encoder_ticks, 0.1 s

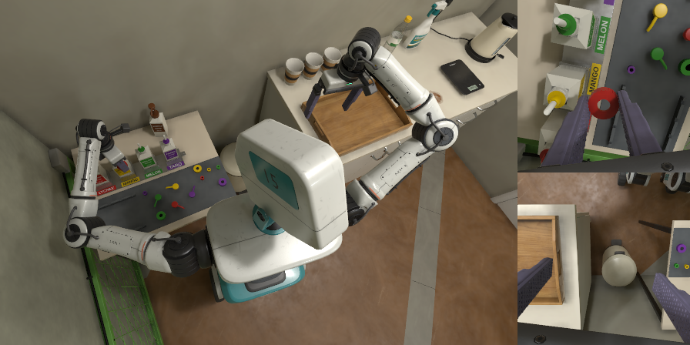R joints 156 49 -119 95 -48 111 -138, 360 -289 521, 0 0 -100, 0 100 0, 128. L joints 57 59 -42 87 72 -107 137, 480 428 211, 0 0 -100, -88 -48 0, 36. Torso joints 402. Base. Camera -61 159 1231, 34 -22 -91, -29 -95 12
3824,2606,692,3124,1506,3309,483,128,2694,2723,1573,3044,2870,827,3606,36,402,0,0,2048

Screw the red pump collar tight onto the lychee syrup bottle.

3824,2606,692,3124,1506,3309,482,128,2727,2717,1582,2969,2847,811,3637,28,402,0,0,2048
